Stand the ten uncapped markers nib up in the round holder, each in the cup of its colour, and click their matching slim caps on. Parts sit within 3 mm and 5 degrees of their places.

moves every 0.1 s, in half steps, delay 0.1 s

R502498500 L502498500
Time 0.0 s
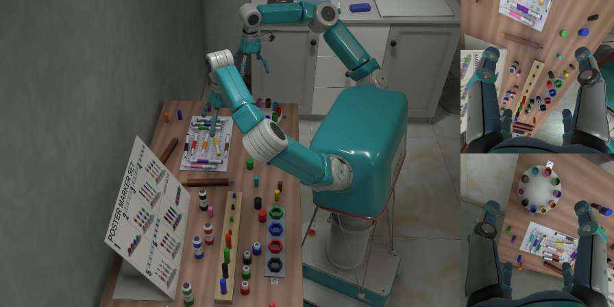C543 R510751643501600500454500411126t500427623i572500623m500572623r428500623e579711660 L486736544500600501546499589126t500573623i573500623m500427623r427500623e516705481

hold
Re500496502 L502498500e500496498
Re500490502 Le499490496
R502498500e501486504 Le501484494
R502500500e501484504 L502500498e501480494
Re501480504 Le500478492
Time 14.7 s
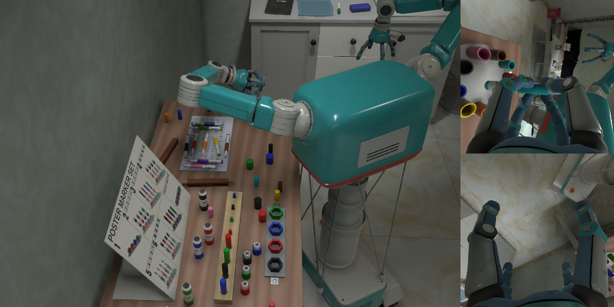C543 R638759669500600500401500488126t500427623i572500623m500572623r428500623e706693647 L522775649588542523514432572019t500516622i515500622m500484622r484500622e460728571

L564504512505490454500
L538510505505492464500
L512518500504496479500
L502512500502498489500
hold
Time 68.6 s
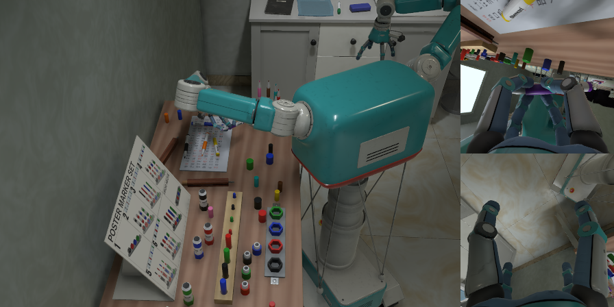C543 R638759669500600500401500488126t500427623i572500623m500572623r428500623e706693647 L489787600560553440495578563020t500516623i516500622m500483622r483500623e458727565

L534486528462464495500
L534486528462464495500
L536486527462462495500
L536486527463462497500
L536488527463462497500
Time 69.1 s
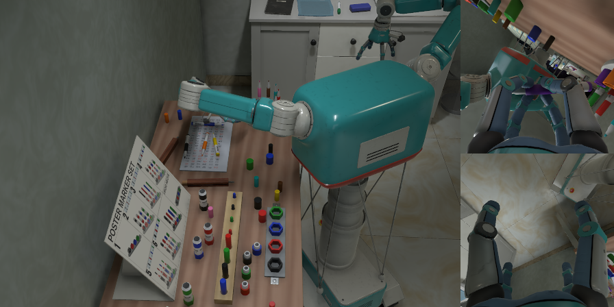C543 R638759669500600500401500488126t500427623i572500623m500572623r428500623e706693647 L499783608582529451483595527020t500516623i516500622m500483622r483500623e460732571

L536488527460462496500e500504502
L536488527460462496500e500496500
L538486527462462495500e496498491
L538488527462462495500
L536488527462462495500i486501493m499514493r517501491
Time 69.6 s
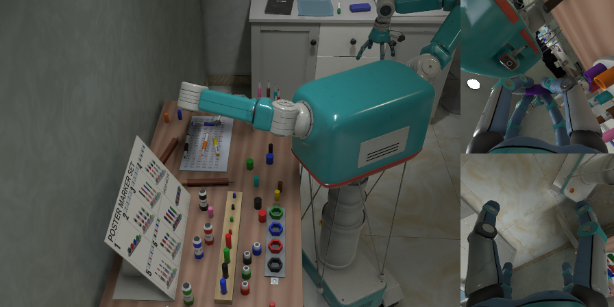C543 R638759669500600500401500488126t500427623i572500623m500572623r428500623e706693647 L510780618597510478486597481020t500516623i516500622m500483622r483500623e459733570

L536488525463462497500i486501493m499514493r517501491
L538488525463462497500i486501493m499514493r517501491
L538488527462462495500i486501493m499514493r517501491
L538488527462462495500i486501493m499514493r517501491
L538488527465464497500i486502493m499514493r517502491
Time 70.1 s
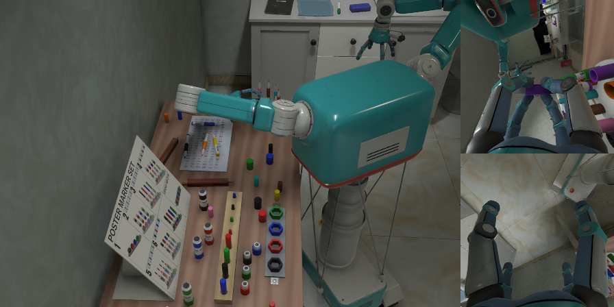C543 R638759669500600500401500488126t500427623i572500623m500572623r428500623e706693647 L520777626599504512503584445020t500516623i516500622m500483622r483500623e458730564

L535490523467468497500i486502493m499514493r517502491
L521502514475476497500i486502493m499514493r517502491
L507514503485486499500i486502493m499514493r517502491
L500512498494492499500i486502493m499514493r517502491
Li486502493m499514493r517502491
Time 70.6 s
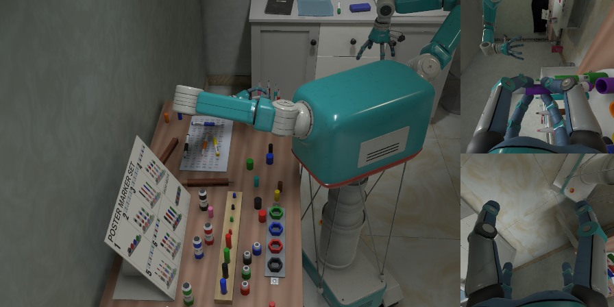C543 R638759669500600500401500488126t500427623i572500623m500572623r428500623e706693647 L525778630595506529517571432020t500516623i516500622m500483622r483500623e457729561

L502498498500500500500i486502493m498514493r517502491
Li486502493m498514493r517502491
Li486502493m498514493r517502491
L502506500499500504500i486502493m498514493r517502491
L504514499498500509500i486502493m498514493r517502491
L504522499i486502493m498514493r517502491
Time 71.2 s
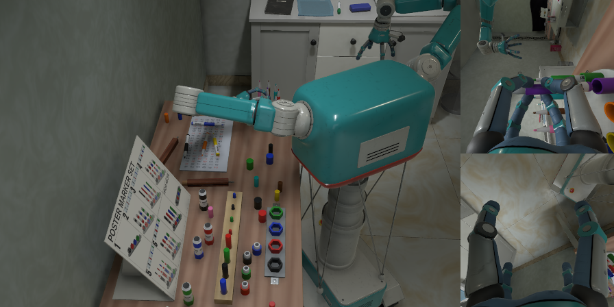C543 R638759669500600500401500488126t500427623i572500623m500572623r428500623e706693647 L525780630595508530516571431020t500516623i516500622m500483622r483500623e457729561

L502528500498500502500i486502493m498514493r517502491e503512514
L502534498i486502493m498514493r517502491e503518514
L502536498i486502493m498514493r517502491e502522512
L500530498t500489495i486502493m498514493r517502491e502522510
L500520500i486502493m498514493r517502491e501516506
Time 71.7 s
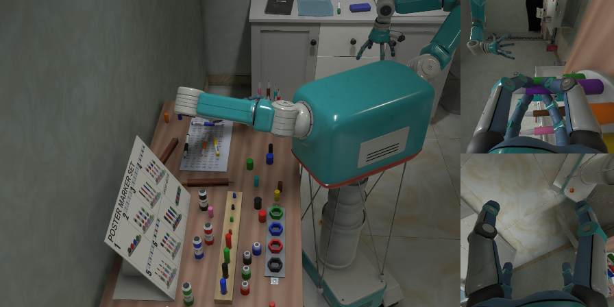C543 R638759669500600500401500488126t500427623i572500623m500572623r428500623e706693647 L525790630595510530515570430020t500516623i516500622m500483622r483500623e458734564

L500510500i486502493m498514493r517502491e501508504
Li486502493m498514493r517502491e500502502
Li486502493m498514493r517502491
Li486502493m498514493r517502491
Lt500492496i489502495m499511495r513502494
L500498498t500497499i496501498m500504498r504501498
L495498497t500501500i501500500m500499500r499500500
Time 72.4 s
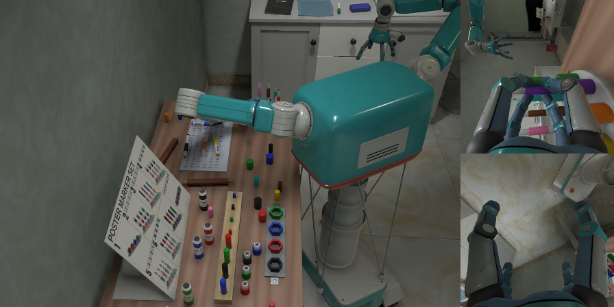C543 R638759669500600500401500488126t500427623i572500623m500572623r428500623e706694647 L525791630595510530515570430020t500516623i516500622m500483622r483500623e458735565

L493496495t500502500i502500500m500498500r498500500
L489492496t500503500i503500500m500497500r497500500
L480484494t500504500i504500500m500496500r496500500
L471476490t500505500i505500500m500495500r496500500
L460480484505506505500m500497500
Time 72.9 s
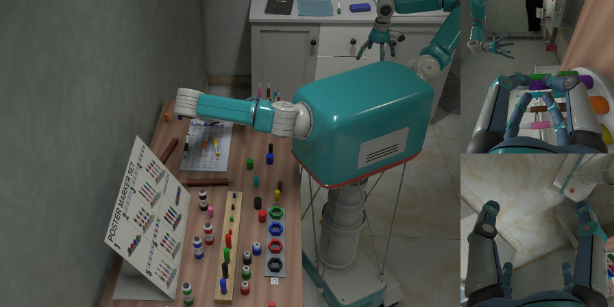C543 R638759669500600500401500488126t500427623i572500623m500572623r428500623e706694647 L521789629595510530515570430029t500521623i521500623m500478623r479500623e457734563

L449488478511514512500
L442496477517524521500
L442498475522530528500
L444498477525534532500e504474507
L444498475525534532500e505470505
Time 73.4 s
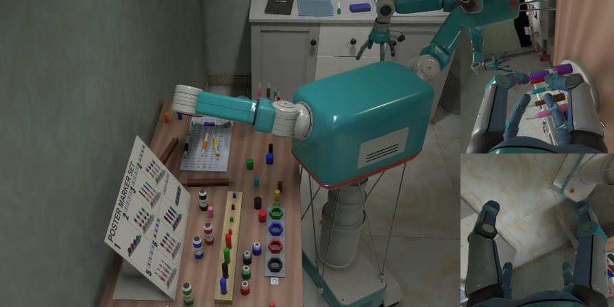C543 R638759669500600500401500488126t500427623i572500623m500572623r428500623e706693647 L505788622596527512484581443034t500524623i524500623m500476623r477500623e457727560

L444498475525534532500
L444502475523532532500
L444496477525534532500
L446498474525534532500
L446498474525534532500
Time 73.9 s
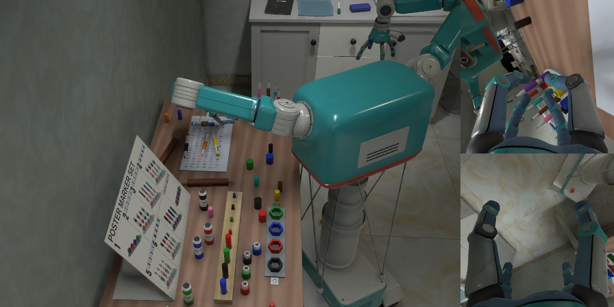C543 R638759669500600500401500488126t500427623i572500623m500572623r428500623e706693647 L490789615584554492446580473034t500524623i524500623m500476623r477500623e458720559

L446498474522534530500
L446498474522532530500
L446498474525532532500
L446500474525534532500
L446500474525534532500e502476469
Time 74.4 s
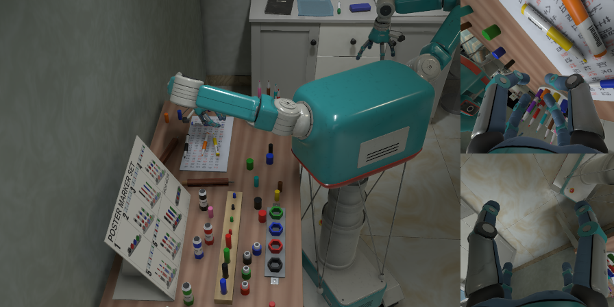C543 R638759669500600500401500488126t500427623i572500623m500572623r428500623e706693647 L476789608563576485424564506034t500524623i524500623m500476623r477500623e458716555

L446500474525534532500e501478467
L447500472523534532500e502480459
L447500472523532532500
L447502472525532532500
L447502472524534530500
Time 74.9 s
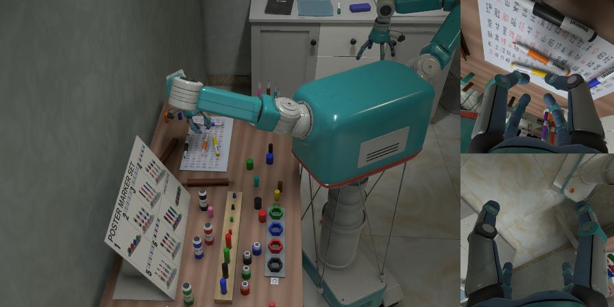C543 R638759669500600500401500488126t500427623i572500623m500572623r428500623e706693647 L460791601532594489416534543034t500524623i524500623m500476623r477500623e458710544

L445502472524534530500
L446502474524532530500
L450504474522528528500
L465508481517522521500
L482510489509514514500
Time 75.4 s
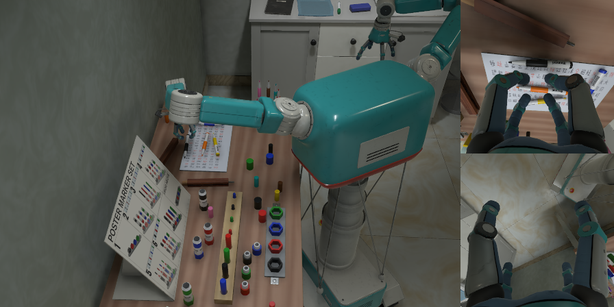C543 R638759669500600500401500488126t500427623i572500623m500572623r428500623e706693647 L445792595505600504428500570034t500524623i524500623m500476623r477500623e459711529

L493506495504506507500
hold
hold
hold
L502516500
L504534499
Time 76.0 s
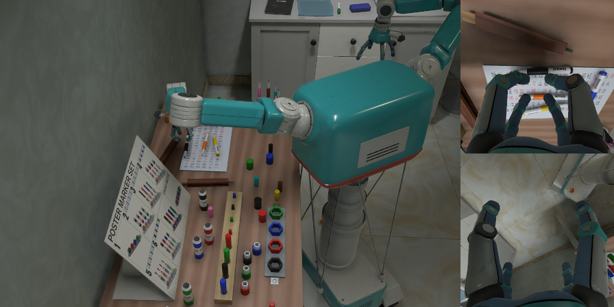C543 R638759669500600500401500488126t500427623i572500623m500572623r428500623e706693647 L443794594500600507431495573034t500524623i524500623m500476623r477500623e460711525

L504546499500498500500
L504550499
L502548500
L500540500
L500524500
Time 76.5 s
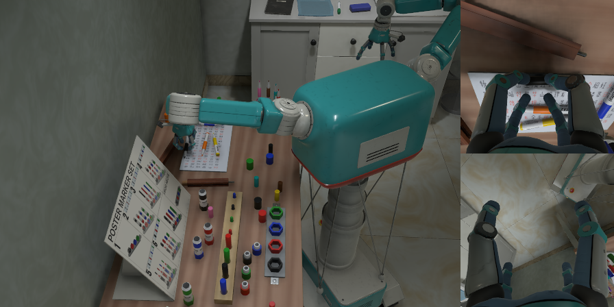C543 R638759669500600500401500488126t500427623i572500623m500572623r428500623e706693647 L444806594500600507431495572034t500524623i524500623m500476623r477500623e458714531

L502510498
hold
hold
L500498500m500500501
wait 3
L500502500t500495500i496500500m500505500r505500500
L500504500e500498508
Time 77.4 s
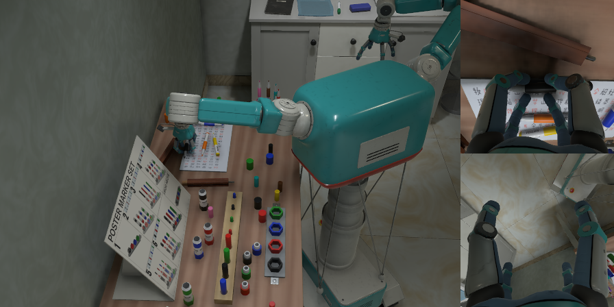C543 R638759669500600500401500488126t500427623i572500623m500572623r428500623e706693647 L444810594500600507431495572033t500524623i524500623m500477623r477500623e457715532

L500504500t500494500i496500500r506500500e500498508
L500504500502500500500t500494500i501500500m500504500r506500500e500498502
Lt500499500m500504501r501500500
hold
L500502500t500495498i495500499m500502499r506500498
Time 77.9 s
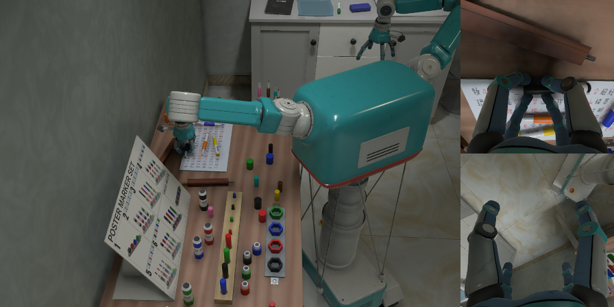C543 R638759669500600500401500488126t500427623i572500623m500572623r428500623e706693647 L444810594500600507431495572023t500518624i522500623m500481623r482500624e457714533

L498498500t500490496i488500496m500507497r513500495
L498482500t500486493i482500492m500512493r518500491
L502464502500498500500t500487493m500513493r518500490
L512452510495494495500i487500494m500512494
L523448522489486486500t500488494r517501491
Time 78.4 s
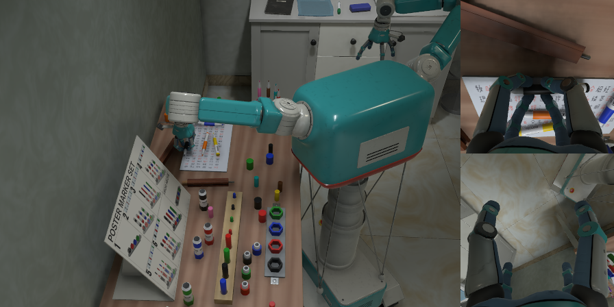C543 R638759669500600500401500488126t500427623i572500623m500572623r428500623e706693647 L444807594500600507430495572018t500516623i518500622m500485621r484500623e458713531

L534454536483478477500r517501491
L544464544478470472500
L546470548475468468500
L549472549475468468500
L548474547475468468500i488501495m499511495r517501491
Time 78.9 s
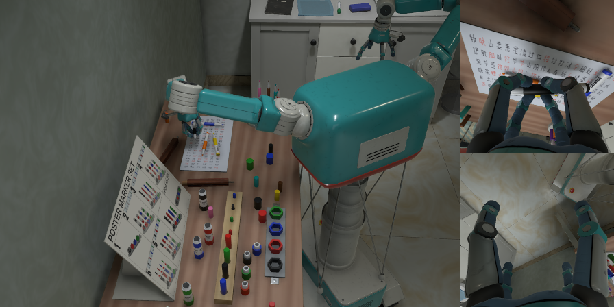C543 R638759669500600500401500488126t500427623i572500623m500572623r428500623e706693647 L456795605525596492418526551018t500516623i518500622m500485621r484500623e458712548

L548474547475468468500
L548476547475468468500i488501494m499511494r517501491e509514565
L549476549477466468500i488501494m499511494r517501491e511514565
L548476547477466468500i488502494m499511494r517502491e510522557
L550478547475468468500i488502495m499511495r517502491e510528551
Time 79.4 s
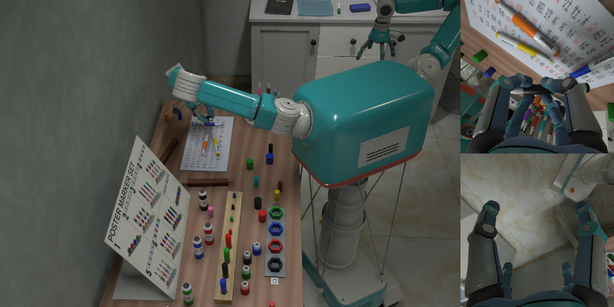C543 R638759669500600500401500488126t500427623i572500623m500572623r428500623e706693647 L468789617554583484419556519018t500516623i518500622m500485621r484500623e460715562

L550480547475468468500i488502495m499511495r517502491e512528547
L550480547475468468500i488502495m498511495r517502491
L550482547477468468500i488502495m498511495r517502491
L552484546477466468500i488502494m498511494r517502491
L552482546475466468500i488502494m498511494r517502491
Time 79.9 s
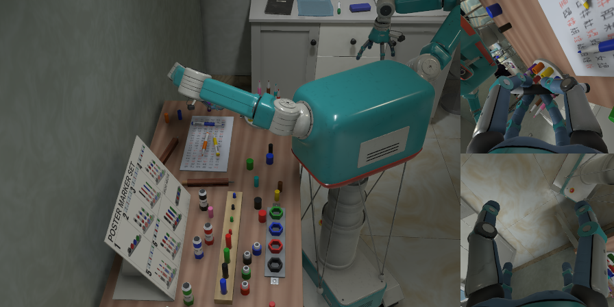C543 R638759669500600500401500488126t500427623i572500623m500572623r428500623e706693647 L484783632582556489443579478018t500516623i518500622m500485621r484500623e463724576

L552482546475468468500i488502494m498511494r517502491
L552486546477468468500i488502495m498511495r517502491
L552486546477468468500i489502495m498511495r517502491
L552486546475466468500i489502495m498511495r517502491
L552486546476466470500i489503495m498511495r517503491
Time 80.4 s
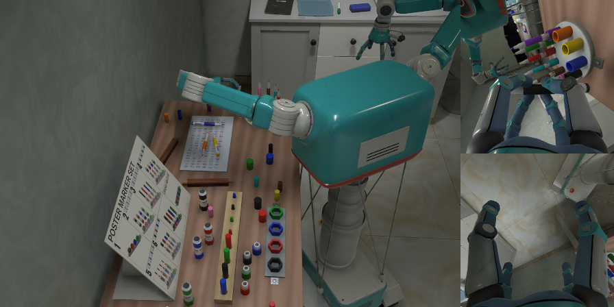C543 R638759669500600500401500488126t500427623i572500623m500572623r428500623e706693647 L499779646596528507480583447018t500516623i518500622m500485621r484500623e464731579

L552486545478468470500i489503495m498511495r517503491
L547490539480472471500i489503495m498511495r517503491e503512504
L529504523485478478500i489503495m498511495r517503491
L511514506489486488500i489503495m497510495r517503491
L501512496495492495500i489503495m497510495r517503491
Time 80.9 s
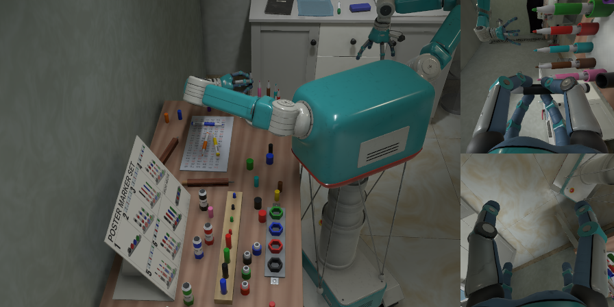C543 R638759669500600500401500488126t500427623i572500623m500572623r428500623e706693647 L509777656596508527513573432018t500516623i518500622m500485622r484500623e464734580

L499502496500498498500i489503495m497510495r517503491
Li489503495m497510495r517503491
Li489503495m497510495r517503491
Li489503495m497510495r517503491
Li489503495m497510495r517503491
Li489503495m497510495r517503491
L502496500t499488494i489503495m497510495r517503491
Lt499488494i490503495m497510495r517503491
Lt499488494i490503495m497510495r517503491
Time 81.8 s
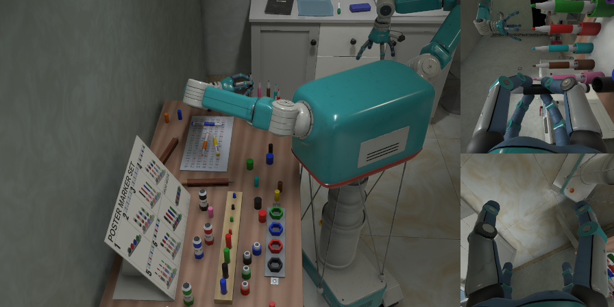C543 R638759669500600500401500488126t500427623i572500623m500572623r428500623e706693647 L509779656595506530517571431018t500516623i518500622m500485621r484500623e464736579

L500496498t499488494i490503495m497510495r517503491
Lt499488494i490503496m497510495r517503491
L502500498498500500500t499488494i490503496m497510495r517503491
L504504499496500503500t499488494i490504496m497510495r517503491
L506508499495500505500t499488494i490504496m497509496r517503491
L507508496493500504500t499488494i490504496m497509496r517504491
L505514497495500503500t499488494i490504496m496509496r517504491
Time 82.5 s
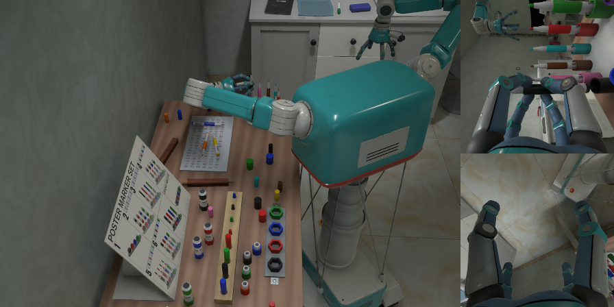C543 R638759669500600500401500488126t500427623i572500623m500572623r428500623e706693647 L510780656595509529515569430018t500516623i519500622m500485621r484500623e464735579

L502522498t499488494i490504496m496509496r517504491
L500530498t499488494i490504496m496509496r517504491
L500536498t499488494i490504496m496509496r517504491
L502534500t499488494i490504496m496509496r517504491
L502524500t499488494i490504496m496509496r517504491
